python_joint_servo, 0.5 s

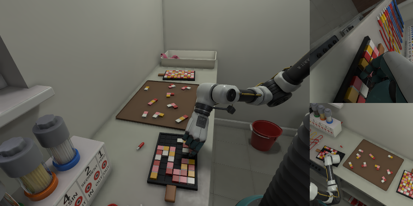R joints 0 25 114 46 -73 -58, 446 -271 27, 31 -15 -94, 46 89 1, 34, tips 14 12 124, 15 80 126, 7 43 70, -10 41 62, -22 40 56. Torso joints 364. Base. Camera 678 130 526, -20 -82 -53, -96 28 -7
arm.servo_j([0.007, 0.441, 1.983, 0.802, -1.268, -1.014])
arm.gripper.move(0.034)
arm.move_thumb(0.014, 0.012, 0.124)
arm.move_index(0.015, 0.080, 0.126)
arm.move_middle(0.007, 0.043, 0.070)
arm.move_ring(-0.010, 0.041, 0.062)
arm.move_little(-0.022, 0.040, 0.056)
torso.move(0.364)
base.move(0.000, 0.000, 0.000)

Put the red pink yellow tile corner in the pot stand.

arm.servo_j([0.002, 0.567, 2.020, 0.847, -1.240, -0.852])
arm.gripper.move(0.038)
arm.move_thumb(0.014, 0.010, 0.124)
arm.move_index(0.015, 0.083, 0.126)
arm.move_middle(0.007, 0.044, 0.074)
arm.move_ring(-0.010, 0.041, 0.066)
arm.move_little(-0.021, 0.039, 0.060)
